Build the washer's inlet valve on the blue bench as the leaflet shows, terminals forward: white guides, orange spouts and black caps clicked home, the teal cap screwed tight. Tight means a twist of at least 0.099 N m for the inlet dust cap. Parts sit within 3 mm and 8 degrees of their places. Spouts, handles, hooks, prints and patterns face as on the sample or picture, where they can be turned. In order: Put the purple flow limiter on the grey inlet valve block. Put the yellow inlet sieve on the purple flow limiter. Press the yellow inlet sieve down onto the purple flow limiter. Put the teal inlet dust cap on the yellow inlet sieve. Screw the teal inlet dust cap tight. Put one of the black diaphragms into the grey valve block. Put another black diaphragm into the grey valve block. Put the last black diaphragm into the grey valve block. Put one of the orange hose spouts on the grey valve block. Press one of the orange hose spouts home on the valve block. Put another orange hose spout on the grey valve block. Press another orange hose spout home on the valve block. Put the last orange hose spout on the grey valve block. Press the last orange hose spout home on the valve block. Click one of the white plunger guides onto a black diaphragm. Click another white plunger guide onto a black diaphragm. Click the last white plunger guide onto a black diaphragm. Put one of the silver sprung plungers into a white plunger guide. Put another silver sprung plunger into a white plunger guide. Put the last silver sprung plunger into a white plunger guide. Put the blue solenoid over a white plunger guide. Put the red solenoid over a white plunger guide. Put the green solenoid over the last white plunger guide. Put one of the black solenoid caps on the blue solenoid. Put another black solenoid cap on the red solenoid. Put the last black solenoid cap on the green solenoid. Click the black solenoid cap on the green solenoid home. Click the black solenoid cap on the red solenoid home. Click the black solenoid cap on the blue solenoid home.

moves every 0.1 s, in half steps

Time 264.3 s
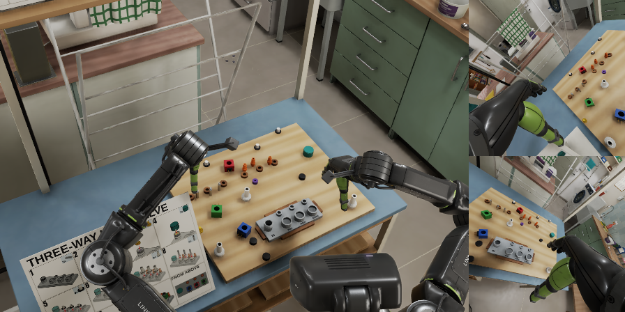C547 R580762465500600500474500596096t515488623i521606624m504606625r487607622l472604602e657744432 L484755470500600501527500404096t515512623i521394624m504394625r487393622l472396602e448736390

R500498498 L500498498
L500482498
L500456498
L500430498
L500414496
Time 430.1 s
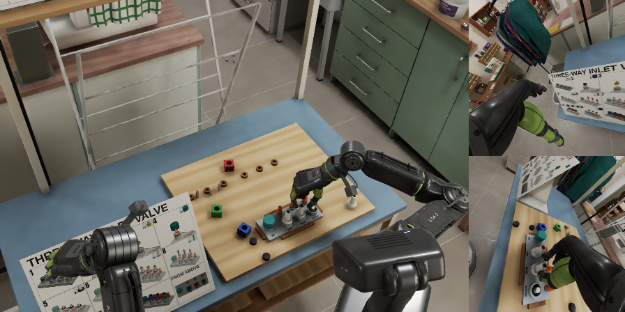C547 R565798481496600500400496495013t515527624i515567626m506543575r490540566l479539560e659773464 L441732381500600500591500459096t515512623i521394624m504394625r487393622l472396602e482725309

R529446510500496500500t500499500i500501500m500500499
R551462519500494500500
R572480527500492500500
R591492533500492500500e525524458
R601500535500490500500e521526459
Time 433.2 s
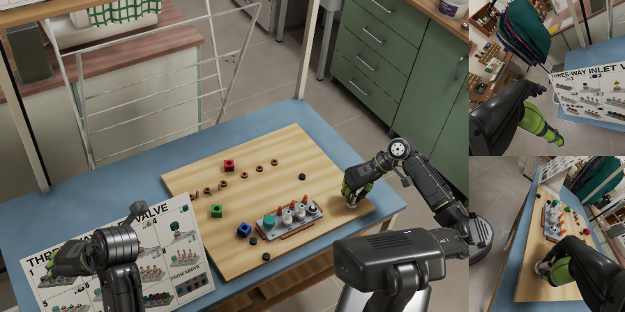C547 R606813497495600499402495481004t515532624i516558625m506543572r490540564l479539558e667786445 L441732380500600500591500459096t515512623i521394624m504394625r487393622l472396602e482725309

R500498498m500500497r500500497
Ri501489496m500500497r500500497l501500497
Rm500500497
Rm500500497r500500497l500500498
Rm500500497r500500497l500500498
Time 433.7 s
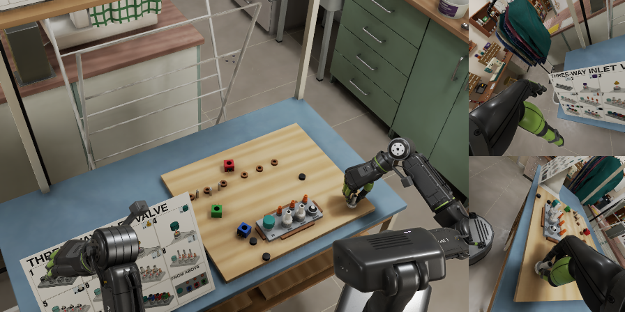C547 R606813497495600499402495481003t515533624i516558625m506544568r491540560l479539555e667786445 L441732380500600500591500459096t515512623i521394624m504394625r487393622l472396602e482725309

R500490498
R498480498m500500497r499501498l500501498
R491468494
R479458492t502512496m500500497r499501498
R458456485500502500500m500501498l500501499
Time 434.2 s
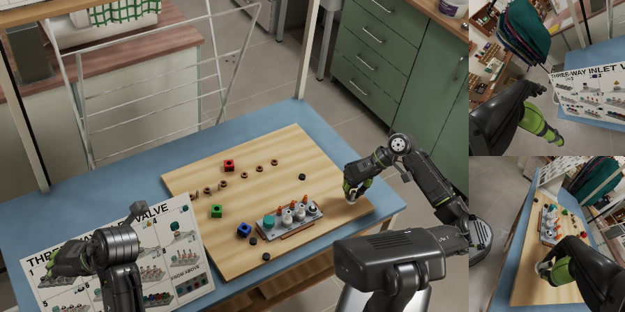C547 R603805496495600499402495481003t515533624i516558625m507544564r490541557l479540552e667784446 L441732380500600500591500459096t515512623i521394624m504394625r487393622l472396602e482725309

R437458481500504500500
R417466475500506498500e485490536
R406474470500506498500r500502499l500501499
R408482469500506500500
R420490473
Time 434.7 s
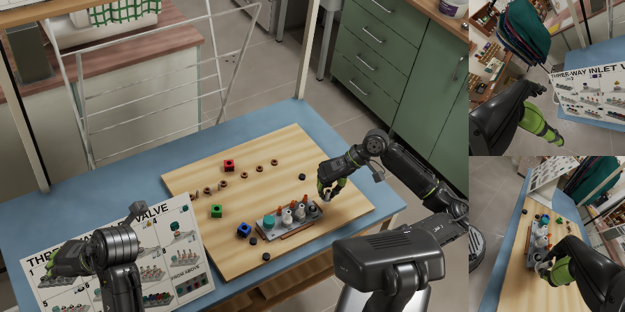C547 R581799489497600499401496486004t516533624i516558625m507545563r490543556l478542551e663780456 L441732380500600500591500459096t515512623i521394624m504394625r487393622l472396602e482725309

R441502480500504500500
R462512486
R483514492
R495512495e498510498
R501506496
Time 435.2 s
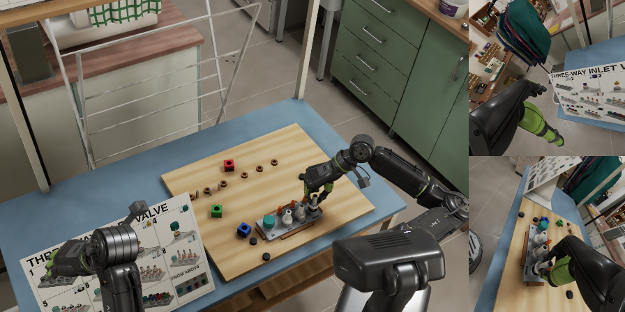C547 R574802487497600499401497487004t516533624i516558625m507545563r490543556l478542551e661778460 L441732381500600500591500459096t515512623i521394624m504394625r487393622l472396602e482725309

hold
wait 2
R500500498
R502502498
R502504498
R502506498
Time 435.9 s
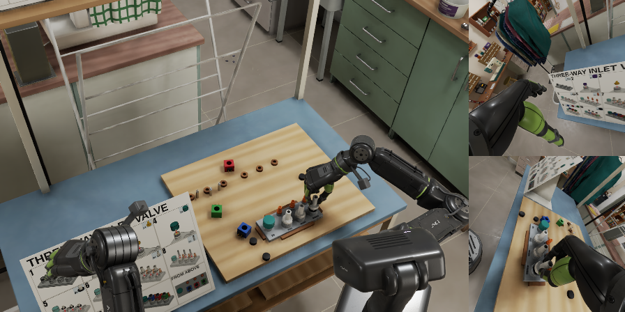C547 R574803487497600499401496487004t516533624i516558625m507545563r490543556l478542551e661779460 L441732380500600500591500459096t515512623i521394624m504394625r487393622l472396602e482725309

R500508498
R500508498
R500508498
R500506498
hold
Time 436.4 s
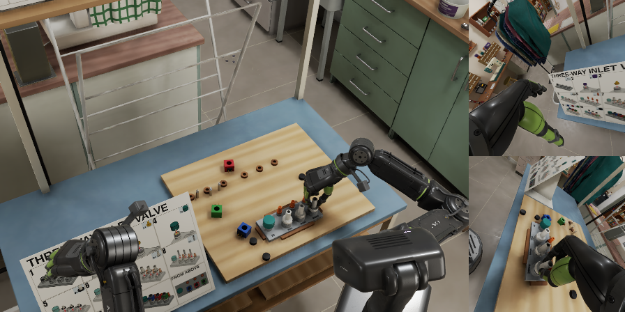C547 R574805487497600499401496487004t516533624i516558625m507545563r490543556l478542551e661779459 L441732380500600500591500459096t515512623i521394624m504394625r487393622l472396602e482725309

hold
hold
R501502496
R501508496
R503516496
R503522496
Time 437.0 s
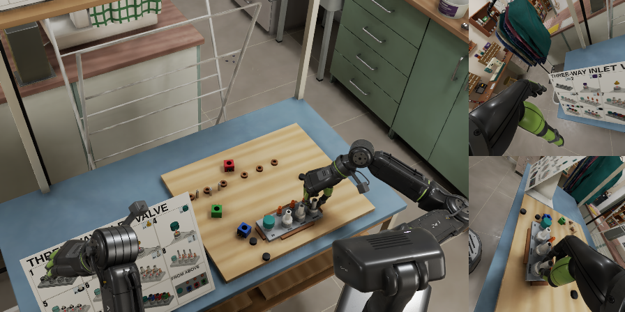C547 R574806487496600500401496487004t515533624i516558625m507545563r490543556l478542551e662779458 L441732380500600501591500459096t515512623i521394624m504394625r487393622l472396602e482725309

R505526497500500500500
R505530497t500509498i501491497
R505532497t500507499i501492498m500500501r500500501l501500501
Rt501507499m500500502r500499502l501499502
hold
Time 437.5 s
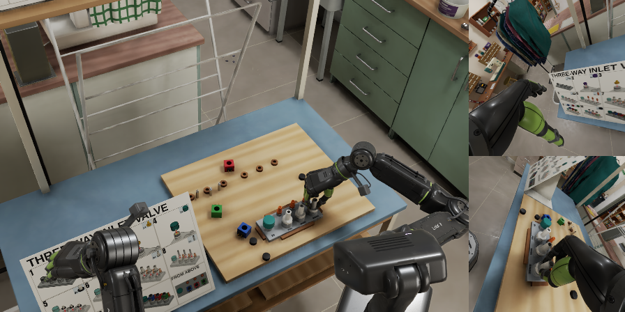C547 R574807487494600501401494487004t514532624i516558625m507545564r490542557l478541552e662779457 L441732380500600501591500459096t515512623i521394624m504394625r487393622l472396602e482725309

hold
R502524498
R502516498m500499502r500500501l500500501
R500508498t502504499i501496499m500500502r500500502
R500502498t501499500i500503500m500500502l500500503e498506502
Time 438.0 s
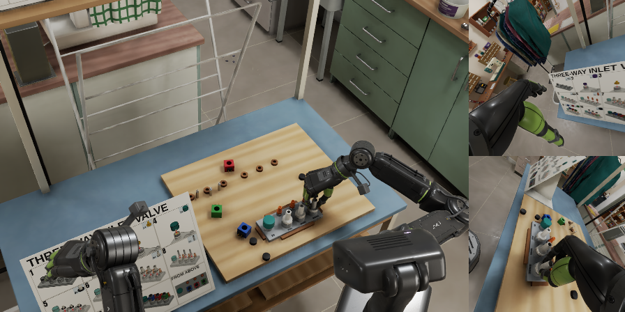C547 R574806487495600500401495487004t514532624i516558626m507544567r490542559l478541554e662779458 L441732380500600501591500459096t515512623i521394624m504394625r487393622l472396602e482725309

R500500498t501496500i499508500m500497505r500499506l500499503e495506503
Rt501495500i499508500m500497505e500502500
Rm500498504r500499505l500500502
Rt500496501m500500502
Rt500497501m500501501l501500502
R500496498m500501501
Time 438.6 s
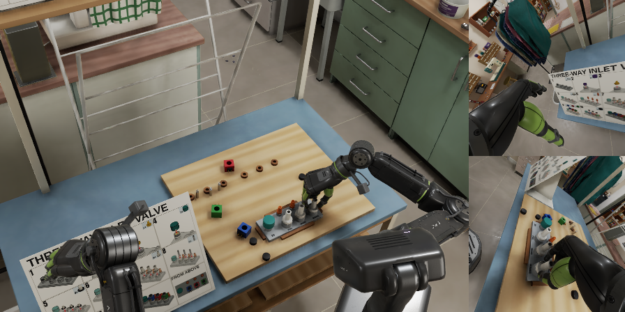C547 R574807487496600499401496487013t515526625i515566626m507542572r490540566l478540558e662780458 L441732380500600500591500459096t515512623i521394624m504394625r487393622l472396602e482725309

R500490498t500501500
R500478498m499501501l500499501
R500462498i500499500
R498446498m500501501
R496436499
